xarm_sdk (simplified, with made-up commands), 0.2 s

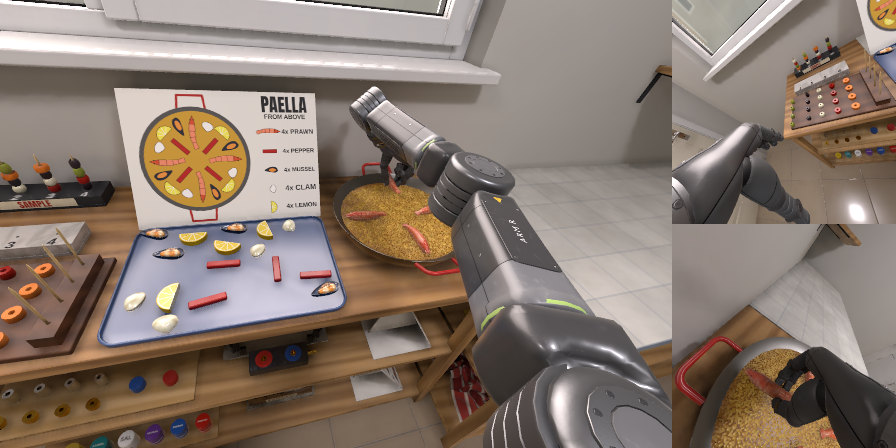R 545 -626 76, 0 0 -100, -46 -89 0, 12, tips 15 32 124, 24 59 126, 7 59 125, -11 43 56, -22 42 51. L 444 399 241, 0 0 -100, -100 0 0, 96, tips 15 12 123, 21 -106 124, 4 -106 125, -13 -107 122, -28 -104 102. Base. Head -39 34. Camera 141 -56 479, 55 -52 -65, -62 -78 10
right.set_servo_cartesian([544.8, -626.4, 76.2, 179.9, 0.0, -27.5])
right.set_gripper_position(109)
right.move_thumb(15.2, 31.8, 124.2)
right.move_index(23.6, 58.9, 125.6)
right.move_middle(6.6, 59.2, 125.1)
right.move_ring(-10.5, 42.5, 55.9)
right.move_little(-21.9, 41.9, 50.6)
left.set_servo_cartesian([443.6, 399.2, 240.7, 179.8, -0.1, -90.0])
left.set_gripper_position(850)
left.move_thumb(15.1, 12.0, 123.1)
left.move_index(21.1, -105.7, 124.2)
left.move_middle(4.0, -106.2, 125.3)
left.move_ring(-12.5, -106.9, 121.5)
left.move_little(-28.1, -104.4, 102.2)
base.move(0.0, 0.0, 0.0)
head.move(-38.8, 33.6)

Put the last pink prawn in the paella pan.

right.set_servo_cartesian([545.9, -624.9, 75.9, 179.9, 0.1, -27.4])
right.set_gripper_position(0)
right.move_thumb(16.0, 44.8, 120.5)
right.move_index(22.2, 51.1, 122.9)
right.move_middle(6.1, 53.2, 122.5)
right.move_ring(-10.7, 42.8, 55.7)
right.move_little(-21.5, 41.9, 50.5)
left.set_servo_cartesian([443.5, 399.1, 240.7, 179.8, -0.2, -90.0])
base.move(-0.1, -0.1, 0.0)
head.move(-38.7, 33.6)
